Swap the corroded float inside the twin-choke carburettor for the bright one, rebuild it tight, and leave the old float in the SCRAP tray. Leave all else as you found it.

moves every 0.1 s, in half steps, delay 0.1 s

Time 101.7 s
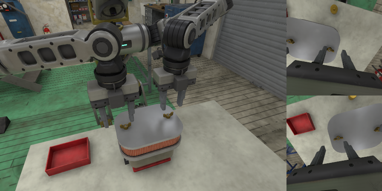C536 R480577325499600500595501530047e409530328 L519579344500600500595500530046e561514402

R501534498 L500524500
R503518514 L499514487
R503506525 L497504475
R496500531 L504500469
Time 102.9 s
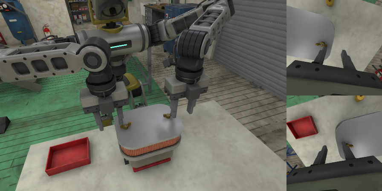C536 R472583328500600500595500530046e401535328 L526583341499600499595501531046e564519401

R530500465 L471498533
R537500489 L466498509
R533500514 L466500488
R521500533 L475500468
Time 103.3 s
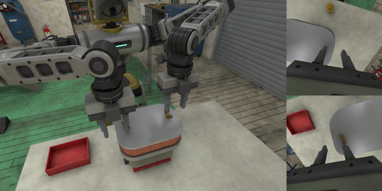C536 R478583323499600500595501530046e406535327 L521583346501600500595499531045e564516404

R505500545e501488503 L491500455
R485500546 L514500456
R470498535 L531500467
R466498509 L537500489
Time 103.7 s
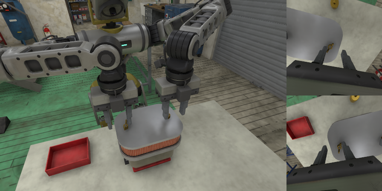C536 R478583331500600499595500530046e407533327 L521583338500600501595500530046e559518398

R466498488 L532498511
R476500468 L524500532
R493500456 L507500544
R514500456 L487500542e510484524
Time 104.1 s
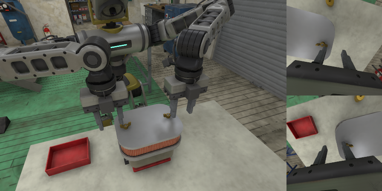C536 R473583328500600500595500530046e401534328 L526583341500600500595500531046e563519401

R529500467 L471500533
R536500491 L463498511
R534500512 L466498488
R522500531 L475500468
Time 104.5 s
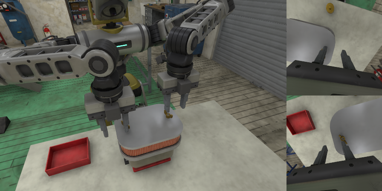C536 R478583323499600500595501530046e406535327 L521583346501600500595499531045e563516404

R505500545 L493500456
R486500544 L514500456
R471500533 L532500466
R464498509e465498505 L536500491
